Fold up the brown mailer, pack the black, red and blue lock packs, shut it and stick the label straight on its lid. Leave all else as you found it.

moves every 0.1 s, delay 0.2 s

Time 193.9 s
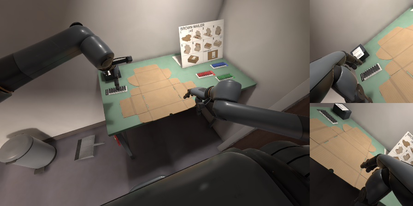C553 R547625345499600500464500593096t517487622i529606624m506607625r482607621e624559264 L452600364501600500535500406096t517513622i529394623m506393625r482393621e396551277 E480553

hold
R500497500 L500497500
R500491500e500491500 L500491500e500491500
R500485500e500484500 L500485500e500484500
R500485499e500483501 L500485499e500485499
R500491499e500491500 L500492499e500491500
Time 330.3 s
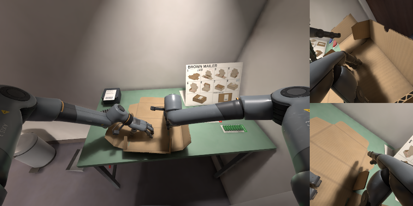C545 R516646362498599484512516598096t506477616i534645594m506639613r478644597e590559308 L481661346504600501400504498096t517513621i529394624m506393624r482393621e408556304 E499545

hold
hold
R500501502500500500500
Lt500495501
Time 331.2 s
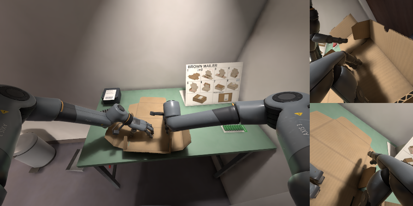C545 R516651361498599485513515598096t506477616i534645594m506639613r478644597e590563308 L481661346504600501400504498096t517513621i529394624m506393625r482393621e407556304 E499545

R499506493
R500500493
R500495494
R500492493m500497502
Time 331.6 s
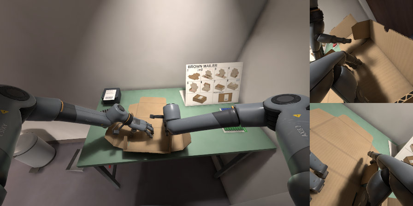C545 R516654358498599485513515598096t506477616i534645594m506640613r478644597e590564308 L481661346504600501400504498096t517513621i529394624m506393625r482393621e407556304 E499545

R500489491m500495504
R499488488m500493505
R499488486m500490507e505491498
R499489484m500488508e505490498
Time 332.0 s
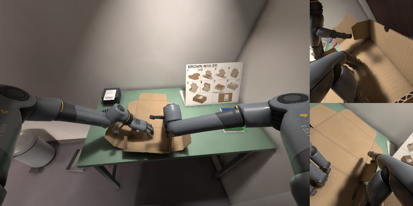C545 R516650354498599485513515598096t506477616i534645594m506642611r478644597e592562306 L481661346504600501400504498096t517513621i529394624m506393625r482393621e407556304 E499545

R499491483
R499494481
R499497480m500488508
R499500480
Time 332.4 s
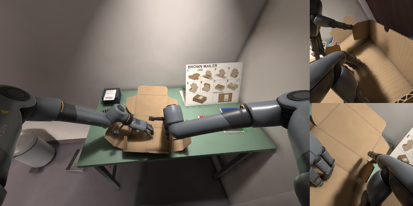C545 R516644348498599486513515598096t506477616i534645594m506641612r478644597e595559305 L481661346504600501400504498096t517513621i529394624m506393625r482393621e407556304 E499545

R499502480
R499505480
R499508481m500488508
R500508486e502501499
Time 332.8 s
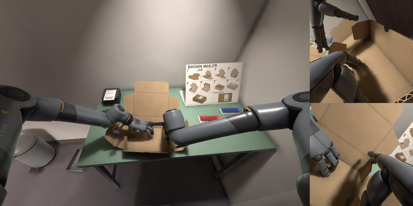C545 R515642340498599487513514598096t506477616i534645594m506640612r478644597e597559304 L481661346504600501400504498096t517513621i529394624m506393625r482393621e407556304 E499545

hold
Rm500490506
Rm500492505
Rm500495503
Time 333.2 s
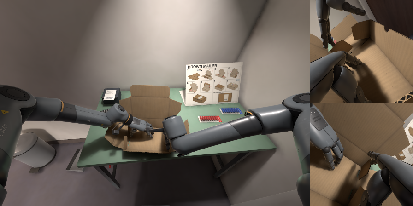C545 R515642334498599487513513598096t506477616i534645594m506638614r478644597e598560304 L481661346504600501400504498096t517513621i529394624m506393625r482393621e407556304 E499545

Rm500498502
Rm500501500
Rm500501500
R501506501
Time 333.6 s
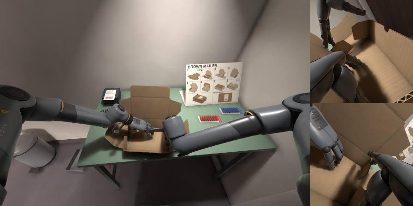C545 R515642334498599487513513598096t506477616i534645594m506638614r478644597e598560304 L481661346504600501400504498096t517513621i529394624m506393625r482393621e407556304 E499545

R500509496499500500500m500494504
R500512490501501500500m500491507
R501513487502500500500m500489509
R502514487503498500500m500489509
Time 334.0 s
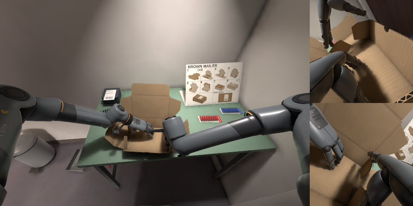C545 R515643333499599488513512598096t506477616i534645594m506645609r478644597e598560304 L481661346504600501400504498096t517513621i529394624m506393625r482393621e407556304 E499545

R502514491504498499500m500488508 Lt501495501
R502513497505498499500m500490507
R502512500505499499500m500491506
R501512500505500500500m500491506
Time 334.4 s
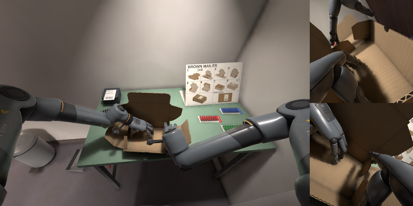C545 R515647328500600498511502599096t506477616i534645594m506640613r478644597e598565303 L481661346504600501400504498096t517513621i529394624m506393625r482393621e407556304 E499545

R500511501503501500500m500492505e495506502
R499509501502502500500
R494508504500508500500m500493504
R490506507498515500500t500499500
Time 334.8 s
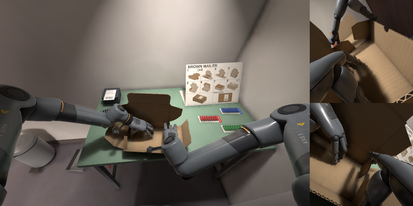C545 R515649328501600508511492599096t506476616i534645594m506640613r478644597e596569303 L481661346504600501400504498096t517513621i529394624m506393625r482393621e407556304 E499545

R487504509496518500500t501500500
R487504510496518501500t502500500m500493505
R489503509496516501500t501501500e479510507
R491503509496514501500
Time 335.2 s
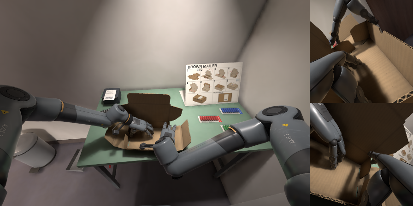C545 R511649330503600509529491595096t506478617i534645594m506639613r478644597e589574306 L481661346504600501400504498096t517513621i529394624m506393625r482393621e407556304 E499545

R492503510497513501500 Lm500505501
R493503509497512501500
R494504508497510502500
R495504507497508502500
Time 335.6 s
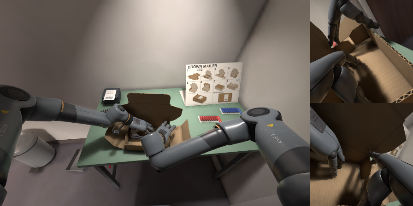C545 R507649333503600507549493587096t506478616i534645594m506638614r478644597e580579308 L481661346504600501400504498096t517513621i529394624m506393625r482393621e407556304 E499545

R497505506498505501500t501496499m500502499 Lm500505502
R499505504t501496499
Rm500503499
Rm500498502
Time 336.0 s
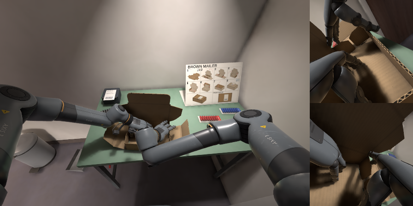C545 R505648335503600505558494581096t504477615i534645594m506639613r478644597e576581309 L481661347504600501400504498096t517513621i529394624m506393624r482393621e407556305 E499545

Rm500492506
Rt500495497 Lm500505503
hold
Rt501501500
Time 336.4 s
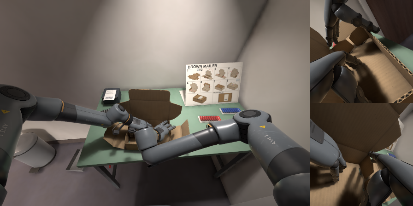C545 R505649335503600505559494581096t505478616i534645594m506644610r478644597e576581309 L481661346504600501400504498096t517513621i529394624m506393624r482393621e407556304 E499545

Rt501505503
Rt501507505
hold
hold
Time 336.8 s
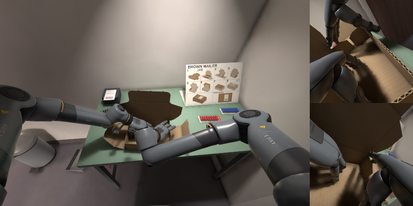C545 R505648335503600505559494581096t505475615i534645594m506642611r478644597e576581309 L481661346504600501400504498096t517513621i529394624m506393625r482393621e407556304 E499545

Rt500501501
Rt500499499 Lt501496501m500505501
Rt500499499
hold
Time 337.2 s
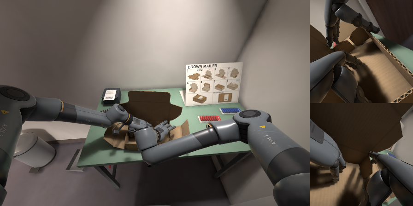C545 R505648335503600505559494581096t506480617i534645594m506642611r478644597e576581309 L481661346504600501400504498096t517513621i529394624m506393625r482393621e407556304 E499545

Rt500499500
Rt500497499
Rt500496498
Rt500497498
Rt500499499
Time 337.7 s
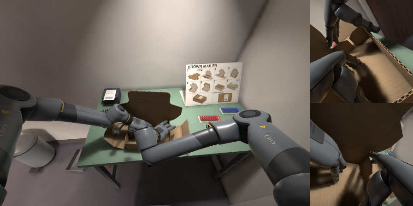C545 R505648335503600505559494581096t506478617i534645594m506642612r478644597e576581309 L481661346504600501400504498096t517513621i529394624m506393624r482393621e407556304 E499545

Rt500503501
Rt500502501
hold
Lm500504502
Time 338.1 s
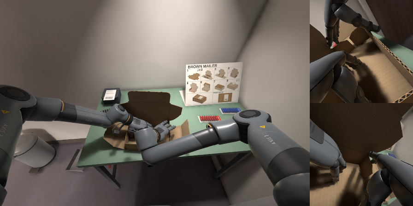C545 R505648335503600505559494581096t505475614i534645594m506642612r478644597e576581309 L481661346504600501400504498096t517513621i529394624m506393624r482393621e407556304 E499545

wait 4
L499511500t501493502m500505502r500501500
L499501500t500484503i499506501m500508500r501507500
L499487500t500480502i499511501m500513500r501512500
L501466501t500495502i499511501r501512500
L499451501t500504500i499512500m500511500r501512500
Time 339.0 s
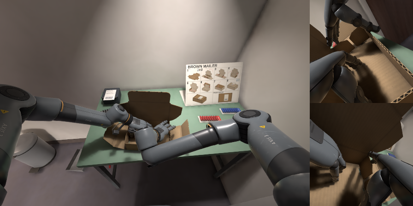C545 R505648335503600505559494581096t505475614i534645594m506642612r478644597e576581308 L480661346503600501400503498096t517509622i529396624m506395625r482396621e407555304 E499545

L491448501500500498500i499511500m500512500r501512500
L479453501499500494500i499511500m500512500r501512500
L464465503499500489500t500499500i500499500m500499500r500504500
L453475504499500486500t500486501i500504500m500501500r500502500
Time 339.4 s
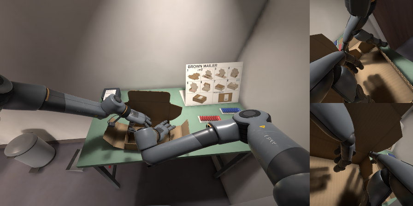C545 R504648334504600505559494581096t505475614i534645594m506642611r478644597e576581308 L479642345504600501400504498075t517503624i527412625m506411625r484412621e403541300 E499545

L447481504499500485500t500499500i500502500m500503500r500502500
L446482505500499485500t500496500i500504500r500504500
L447484504500499485500t500495499i500504500m500505500
L446489504500500485500t500492499m500504500e488507483
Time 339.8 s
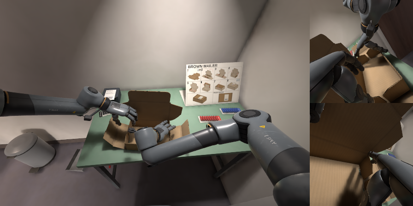C545 R505648334504600505559494581096t504475614i534645594m506642611r478644597e576581308 L461629346522597501403522498063t517496625i527418625m506416625r484418621e390541286 E499545

L446502503500500485500t500491500
L447516503500500485500i500505500m500503500
L450527502500500486500t501483499i499511499m500506499
L456530501500500488500t500497500i500499500m500499500
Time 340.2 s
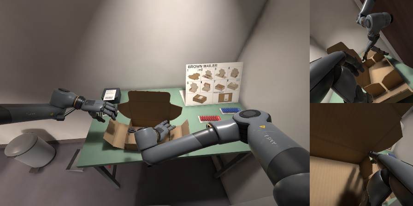C545 R504648334503600505559494581096t505475614i534645594m506642611r478644597e576581308 L438624348544590502410544498052t517490624i526421625m506421625r485421621e383545278 E499545

L473521500500500493500m500498500
hold
L500502501
hold
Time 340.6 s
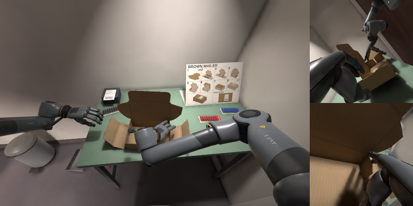C545 R505648334504600505559494581096t504475614i534645594m506642611r478644597e577581308 L421634347559581502419559498043t517483624i526424625m506422624r485421621e385558281 E499545

hold
L499516504
L500529507499501500500
L509530507
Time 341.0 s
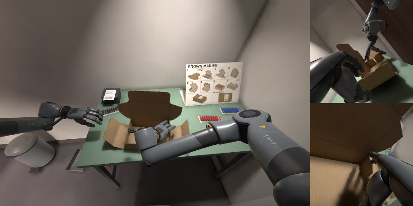C545 R504648334504600505559494581096t505475614i534645594m506642611r478644597e576581308 L421634348559581502419559498046t517485624i526421625m506422624r485421621e385559282 E499545

L518521505500501499500e511513509
L526503501501500497500e503497505
L531485499501500494500e496488498
L530482499500500493500
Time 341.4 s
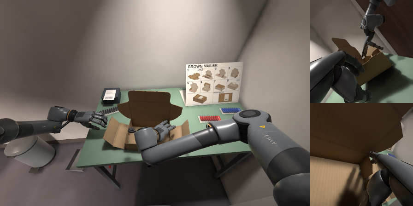C545 R505648334504600505559494581096t504475614i534645594m506642611r478644597e576581308 L424645350559580500420559499046t517485624i526421625m506422624r485421621e391568287 E499545

L527486499500500494500
L526491499500500494500
L526496499500500494500
L526502499500500494500
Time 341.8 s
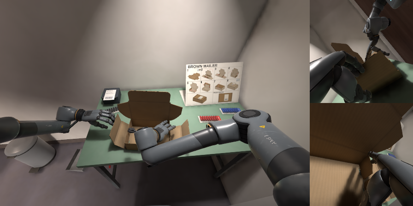C545 R504648334504600505559494581096t505475614i534645594m506642611r478644597e576581308 L437639349566575501425566499046t517485624i526421625m506422624r485421621e389564286 E499545

L525507499500499494500
L522511499500500496500
L518513500500500498500
L515511500
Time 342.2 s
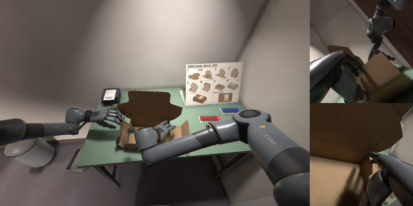C545 R505648334504600505559494581096t505475614i534645594m506642611r478644597e576581308 L449639349573568501432573499046t517485624i526421625m506422624r485421621e390567287 E499545

L511510500i500501499
L509508500
L508507500e504502504
L508507500
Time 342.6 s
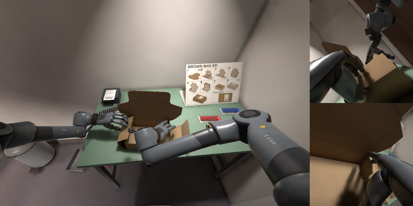C545 R505648334504600505559494581096t505475614i534645594m506642611r478644597e576581308 L455643348574567501433574499047t517485624i526421625m506421624r485421621e393571288 E499545

L507509501
L504508501500500504500
L501506501500500508500m500502500
L500504501500500510500i500500501
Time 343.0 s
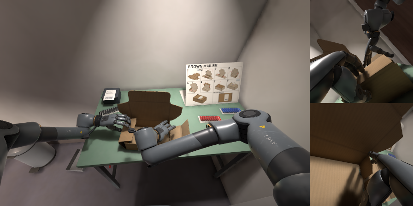C545 R505648334504600505559494581096t505475614i534645594m506642611r478644597e576581308 L458646348574567501433574499047t517485624i526422624m506420624r485421621e394572290 E499545

L499504501500500510500
L499502501500500509500
L498501501499500509500m500502500
L498503501499500506500
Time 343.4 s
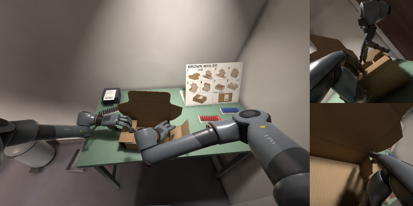C545 R505648334504600505559494581096t505475614i534645594m506642611r478644597e576581308 L458648348565576502424565499047t517485624i526421625m506421625r485421621e393569290 E499545

L498505501m500504500
L500503501500500502500i500502500m500505500
L504500500500500503500i500503500m500507500
L508498500499500503500
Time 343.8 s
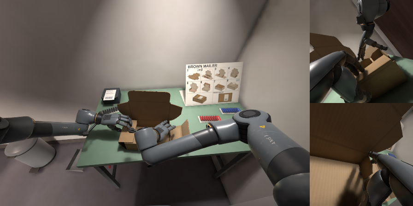C545 R504648335504600505559494581096t505475614i534645594m506642611r478644597e576581308 L457648349559580501420559499049t517485624i527420625m506418625r485421621e392566290 E499545

L511498500499500503500
L513497502500500503500
L513496503500500502500i500499500m500501500
L511497503
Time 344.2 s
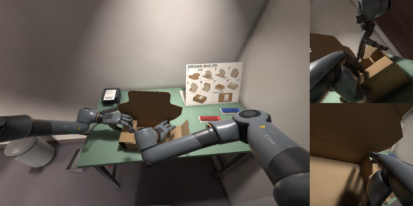C545 R505648334504600505559494581096t505475614i534645594m506642611r478644597e576581308 L460647348556583501417556499046t517485624i526422625m506424625r485421621e392563290 E499545

L508499501t500497499m500500499
hold
hold
L501501501t499496500
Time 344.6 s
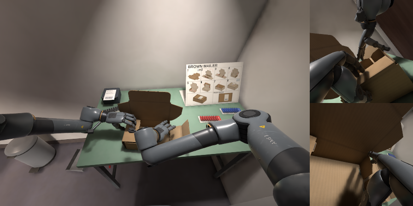C545 R505648334504600505559494581096t505475615i534645594m506642611r478644597e576581308 L464645349555584501416555499048t517487624i526422625m506423625r485421621e393562290 E499545

L501501501500500501500m500501500
Lt500495500m500501500
Lm500500501
hold
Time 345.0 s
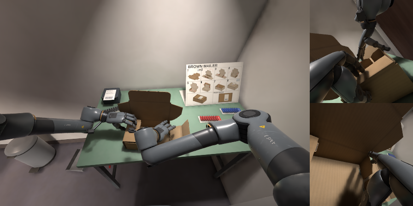C545 R505648334504600505559494581096t505475615i534645594m506642611r478644597e576581308 L465646349555584501416555499048t517487624i526422625m506422624r485421621e393562291 E499545

Lt500496500
L501500500
Lm500501499
L501500500
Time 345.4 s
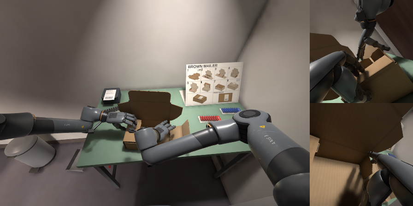C545 R505648334504600505559493581096t505475615i534645594m506642611r478644597e576581308 L465646349554584501416554499047t517485624i526422625m506421625r485421621e393562291 E499545

hold
Lt500496499
hold
L502502501499500506500t500499500i499506500m500501500r501506500
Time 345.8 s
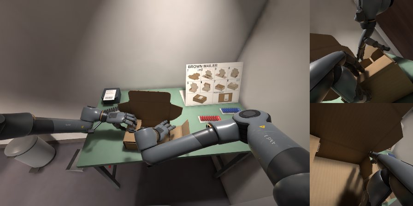C545 R505648334504600505559493581096t505475615i534645594m506642611r478644597e576581308 L465645348554584501416554499047t517485624i526421625m506421624r485421621e393562290 E499545

L505504501499501516500m500500501r501510500e505480507
L506505502500501522500i500501499m500501500r500505500e509473512
L504507502500500524500t501492499i500501499m500502499e511472512
R501504501 L502508501500499522500i500502499m500503499r500501500e515474513
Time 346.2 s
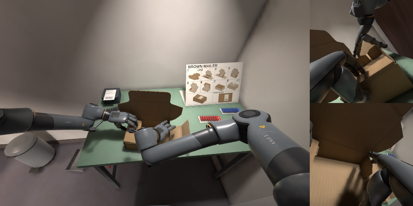C545 R505649334504600505559493581096t505475615i534645594m506642611r478644597e576581308 L466647349541591500409541499044t516484624i526425625m506421625r485428621e394558292 E499545

Re501499500 L500508501500500520500r500501500e516478513
L498508500499500516500e513487510
L496508499499500510500t500497500i500502500m500502500e507494505
L497510498500500506500t500497500i500502500e504499503
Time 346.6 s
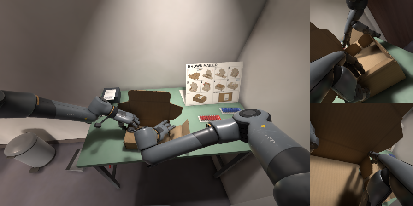C545 R504648335504600505559493581096t505475615i534645594m506642612r478644597e576581308 L465650349510599501401510499035t517478623i526427624m506424624r485428621e399547297 E499545

L499511499500500505500t500497500i500503500m500502500e505501504
L501512501500500504500m500502500
L501513501500500503500t500498500i500503500m500502500
L501509501t500498500
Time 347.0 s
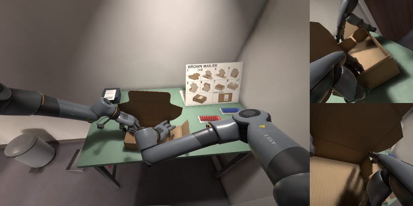C545 R505649335504600505559493581096t505475615i534645594m506642611r478644597e576581308 L464654348501600500400501499030t517474623i526429624m506426624r485428621e402546300 E499545

L500505501499500501500t500498500i500503500m500502500
Lt500498500i500503500
Lt500497500i500504500m500502500r500501500
R500500501500500500500 L500501501t500495499m500502500
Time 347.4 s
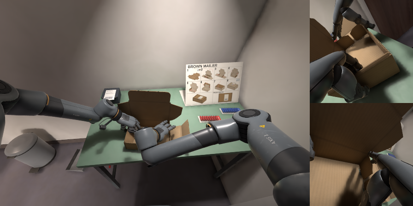C545 R504648335504600505559493581096t505475615i534645594m506642611r478644597e576581308 L465657348499600500400499499027t517473623i526430624m506428624r485428621e404547301 E499545

Lt500494499i500505499m500503500r500502500
Lt500492498i500506499m500503500
Rm500495504 Lt500491498m500503500
Rm500494504 Lt501490498i500506499m500504499r500502500
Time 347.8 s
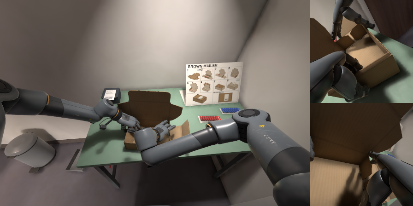C545 R504648334504600506559492581096t505475615i534645594m506640613r478644597e575581308 L465656348498600500400498499025t517472623i525432624m506429624r485429621e404547301 E499545

Lt501489498i499507499
Rm500494504 Lt501488497i499508498m500504499r500503499
Lt501487497i499509498m500505499
Lt501489497i499507498
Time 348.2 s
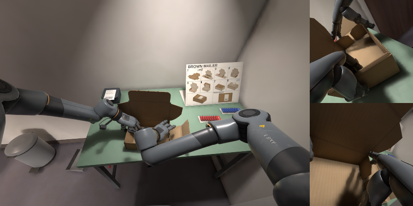C545 R504648335504600506559492581096t505475615i534645594m506639614r478644597e576581308 L465657348498600500400498499023t517471623i525433625m506430624r485430621e404547301 E499545

L500499501t501494498i500505499m500503499r500501500
L498496500500500499500t501497499i500503499m500502499
L498495500t501498500i500502500m500501500r500500501
L499501500t500499500i500502500m500501500
